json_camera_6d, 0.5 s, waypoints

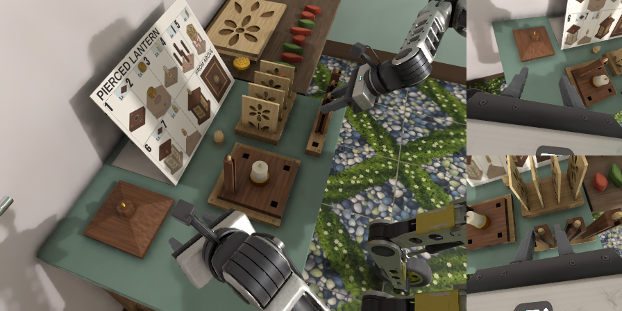R 237 -132 863, -62 25 74, 36 -75 55, 35. L -69 128 576, -46 -1 89, 75 -54 38, 58. Base. Camera 746, -2 -60 -80
{"right": {"position": [0.237, -0.132, 0.863], "rotation": [-0.693, -0.613, -0.379, 0.362, -0.751, 0.553], "gripper": 0.035}, "left": {"position": [-0.069, 0.128, 0.576], "rotation": [-0.473, -0.844, -0.254, 0.753, -0.537, 0.380], "gripper": 0.058}, "base": [0.000, 0.000, 0.000]}

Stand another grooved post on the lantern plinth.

{"right": {"position": [0.236, -0.140, 0.852], "rotation": [-0.697, -0.608, -0.379, 0.358, -0.754, 0.551], "gripper": 0.000}, "left": {"position": [-0.069, 0.128, 0.576], "rotation": [-0.473, -0.844, -0.254, 0.753, -0.537, 0.380], "gripper": 0.058}, "base": [0.000, 0.000, 0.000]}
